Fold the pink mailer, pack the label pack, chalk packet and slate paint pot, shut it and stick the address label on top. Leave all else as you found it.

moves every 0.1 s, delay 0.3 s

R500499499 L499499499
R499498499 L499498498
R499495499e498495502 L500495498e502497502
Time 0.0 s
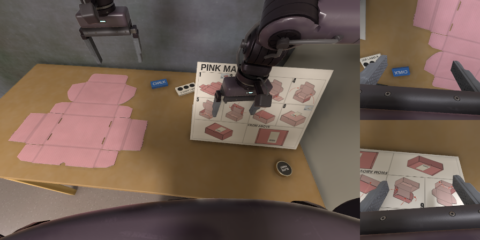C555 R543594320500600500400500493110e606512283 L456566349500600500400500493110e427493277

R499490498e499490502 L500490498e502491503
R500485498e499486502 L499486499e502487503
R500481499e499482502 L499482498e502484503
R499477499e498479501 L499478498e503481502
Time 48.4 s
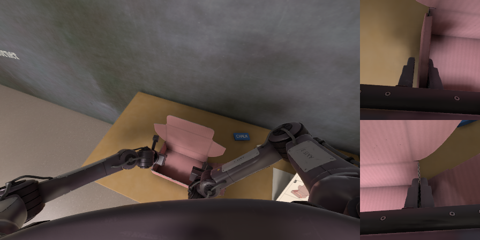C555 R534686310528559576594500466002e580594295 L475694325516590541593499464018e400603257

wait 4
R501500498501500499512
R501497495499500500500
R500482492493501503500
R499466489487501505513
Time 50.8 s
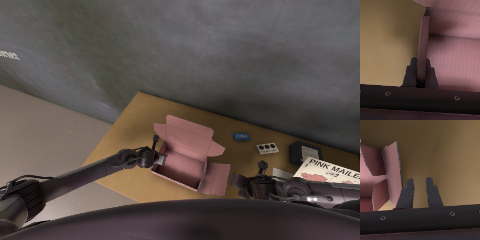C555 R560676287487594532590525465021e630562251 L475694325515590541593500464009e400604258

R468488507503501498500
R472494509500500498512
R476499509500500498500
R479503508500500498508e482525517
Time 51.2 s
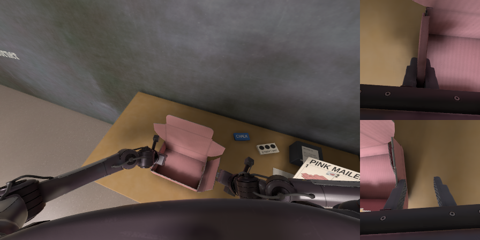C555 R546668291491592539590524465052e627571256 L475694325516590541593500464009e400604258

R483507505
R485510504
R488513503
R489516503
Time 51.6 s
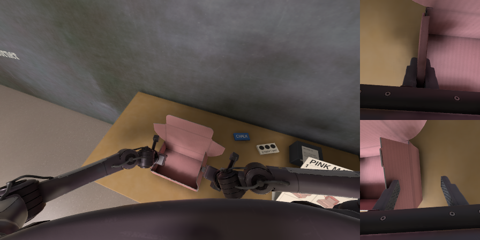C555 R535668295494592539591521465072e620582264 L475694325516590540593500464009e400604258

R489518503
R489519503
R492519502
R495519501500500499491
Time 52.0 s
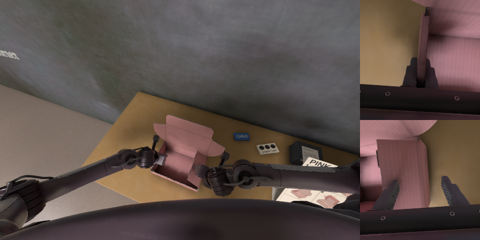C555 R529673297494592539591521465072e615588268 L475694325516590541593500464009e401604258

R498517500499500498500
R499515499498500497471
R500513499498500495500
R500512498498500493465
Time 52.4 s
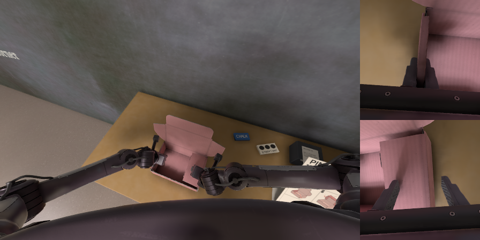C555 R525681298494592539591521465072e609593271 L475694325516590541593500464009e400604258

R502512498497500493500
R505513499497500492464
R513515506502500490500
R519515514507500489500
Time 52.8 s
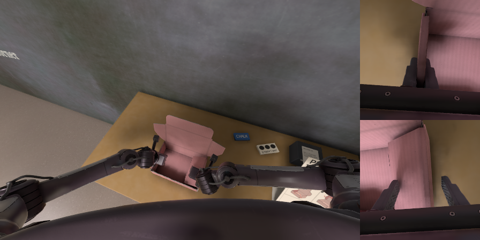C555 R525687299501593537592513464072e605598271 L475694325516590541593500464009e401604258

R515509512506500492500
R506502504
hold
R501499499500501500482
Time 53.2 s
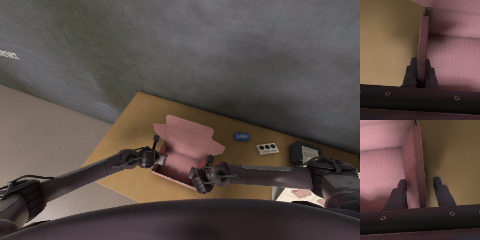C555 R529693302513591539593502464038e600601273 L475694325515590541594500465009e401604258

hold
R501500499
hold
hold
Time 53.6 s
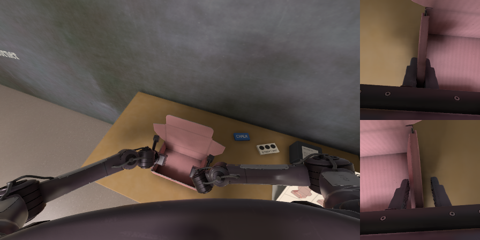C555 R531694303516590540593500464036e600600274 L475694325515590541594500465009e401604258

hold
R500499499501500500482
hold
hold
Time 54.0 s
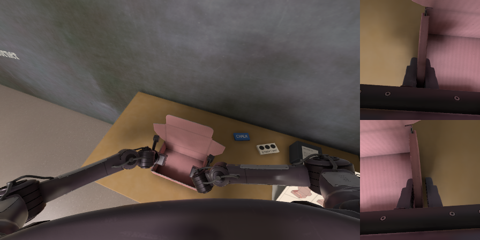C555 R531694303516590540593500464019e600601274 L475694325515590541594500465009e401604258

hold
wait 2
R502503499500499500507 L499502499500500500507
R502505499 L500505499
R502507498 L500508499500500500500
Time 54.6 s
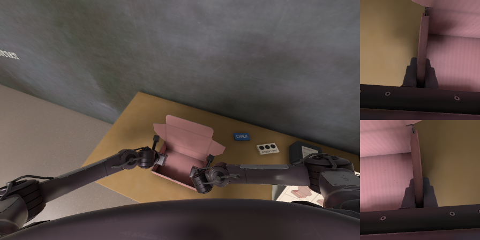C555 R531694303516590541593500464009e600600274 L475694325516590541593500464009e401604258

R502510498 L500511499
R502512498 L500513499
R502512498499500500517 L499513499500500500517
L499513499
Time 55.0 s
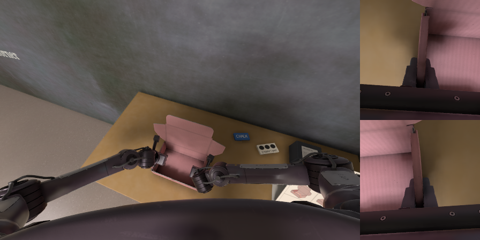C555 R531695304515590541594500465010e599600276 L475695326515590541594500465010e401604259

hold
L500509500
hold
R504505502505499494500 L500507502507500502500
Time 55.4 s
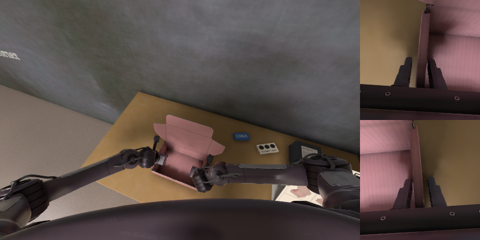C555 R530697304514591539594500465026e599601275 L475696326515591540594500465027e402605259

R505503503506499489500 L500505504511501504500
R505504503507499487500 L501506504513501504500
R504505504507499488500 L501507504513500504500
R503509503505500491500 L502511502510500503500
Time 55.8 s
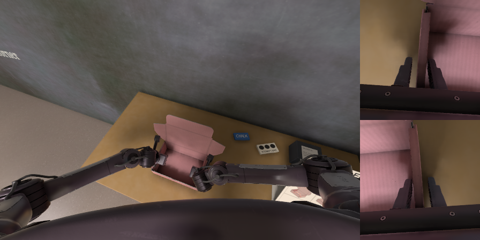C555 R531696304516591539594498465026e599602275 L475696326513591541594503465027e403605260

R502512502 L503514501
R501513502
L503516500
hold
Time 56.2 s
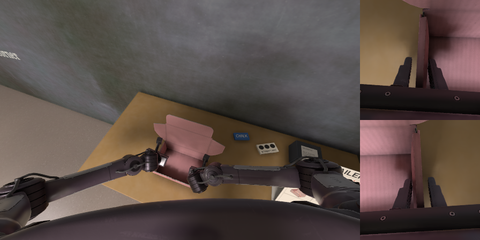C555 R532695305526587542594488467027e595605275 L474695328508586550592513464028e402604261

hold
R502507502 L503512500
R502502502506502495500 L503506500
R502496502 L502500500
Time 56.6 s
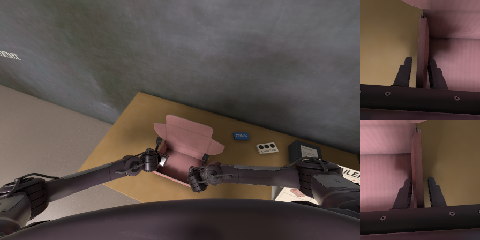C555 R532695305525587541594488467027e595605275 L474695329508586550592513464027e402604262

R502491502 L502494500
R501492502 L502493501
R500495499
hold
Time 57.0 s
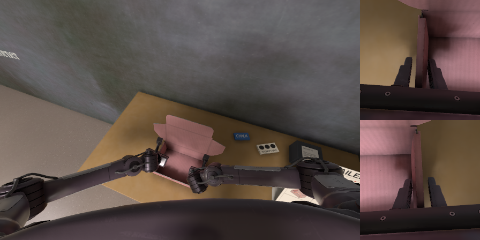C555 R532694304527587542594487467027e596604273 L475694327508586550592513463027e401604260

hold
hold
hold
R500502500
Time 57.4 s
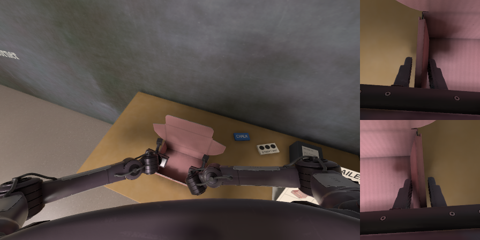C555 R532692304529584545593486465027e595604274 L475692326507584553593514465027e401603259

L500500499
R500501499
hold
hold
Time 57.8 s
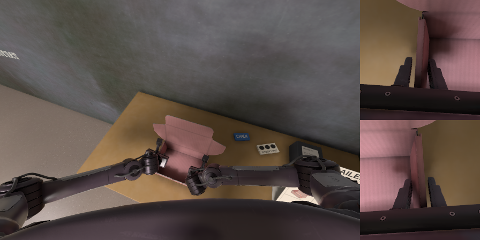C555 R532692304530584545593486465027e595604274 L475692326507584554593514465027e401603259

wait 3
R500500499500500501500 L500500499499500499500
R500502500499500505500 L501502498496499497500
R501503500497500508500 L501503498493499495500
R501503501497499510500 L502504497491499494500
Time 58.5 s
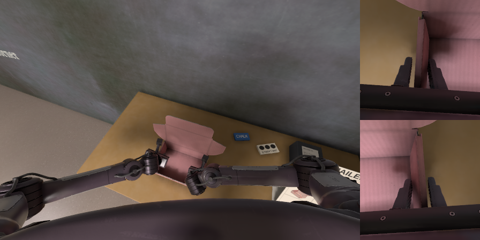C555 R532692304530584545593486465027e594604274 L475692326507584554593514465027e401603259

R501504501497499510500 L501503497491499495500
R500502500498500506500 L501502497494499497500
hold
R500500499
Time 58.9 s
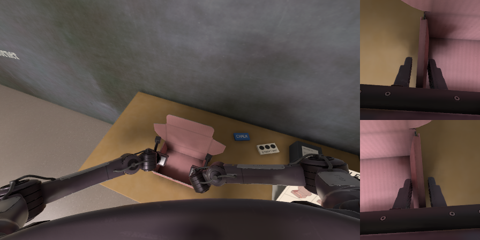C555 R532693305520588543594495466027e598601275 L476693326513588546594504466027e401604258

R500500499500500500491 L499500499500500500491
hold
hold
hold
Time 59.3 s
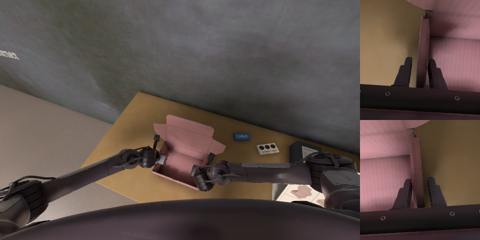C555 R532694305515590541594500466027e600599275 L476694325515590541594500466027e402605257

hold
hold
R501500499500500500492 L500499499501500500492
hold
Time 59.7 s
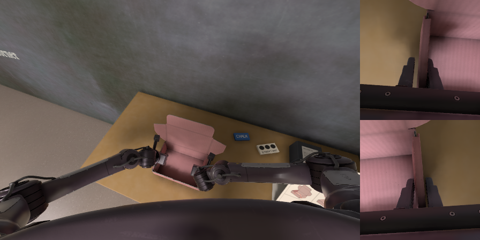C555 R532694305515590541594500466018e600599275 L476694325515590541594500466018e402605257

R501499499500500500497
L499499500
R500500499500500500495
R500500499
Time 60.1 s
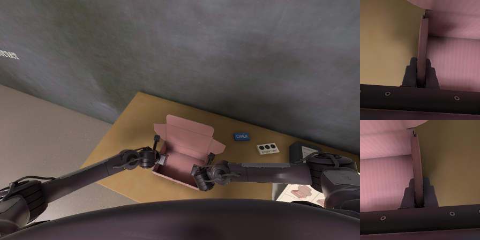C555 R532694305515590541594500466010e600599275 L476694325515590541594500466010e402605257

L499499500500500500490
hold
hold
hold
hold
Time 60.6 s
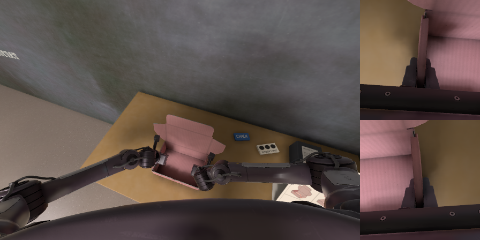C555 R532694305515590541594500466009e600599274 L476694325515590541594500466010e401604257

hold
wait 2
R501503499501500500507 L500502499500501500507
R501506499 L500505499
R502508499500500500500 L499508498
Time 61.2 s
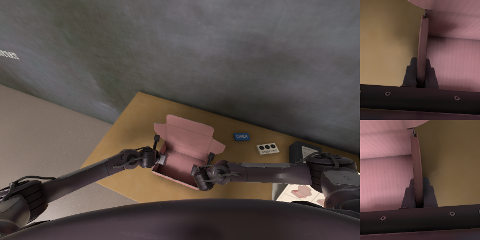C555 R532694305515590541594500466009e600599274 L476694325515590541594500467009e402605257

R502511499 L499511498
R502514499 L499513498
R502513499500500500517 L499514498499500500517
R502512499500500500500
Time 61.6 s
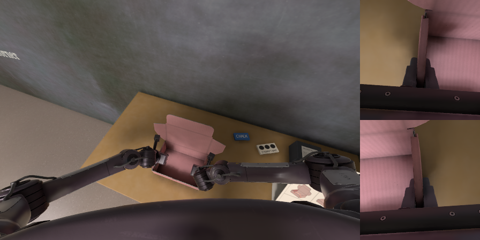C555 R532695306515590541594500466009e600600276 L476695327515590542594500466009e402605259

hold
hold
R503507501503500497500 L499509500503501500500
R504506502505500493500 L499507502507501502500
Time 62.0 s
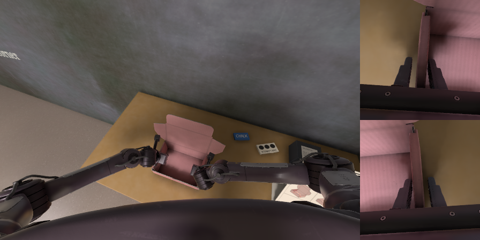C555 R531697306513591539594501466027e600600276 L476696327515591540594500466027e403605259

R505504504507500489500 L499506503511500505500
R505504504507500487500 L500506504512501505500
R504506504507500487500 L501508503512501504500
R503509504507501490500 L501510502510499503500
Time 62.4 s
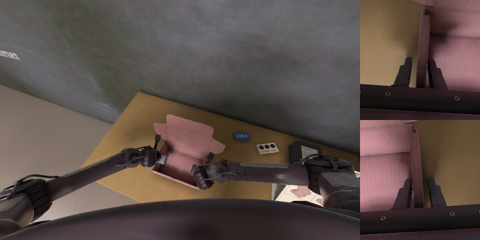C555 R532696306516591539594498466027e599601275 L476696327513590541594502466027e403605260

R503512503506502493500 L501514501e506506499
hold
R504514502 L501516500
L501516500505499501500
